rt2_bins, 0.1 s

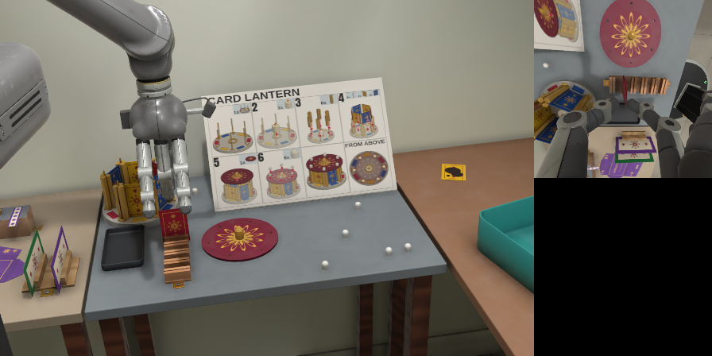R 543 -97 124, -7 -1 -100, -97 -23 7, 12, tips 0 -19 176, 30 125 157, 0 16 178, -30 124 157. Camera -506 -407 688, 88 11 -46, 9 -99 -6

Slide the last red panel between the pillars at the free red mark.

0 127 128 127 128 128 128 236 128 128 128 128 128 128 128 128 128 128 128 128
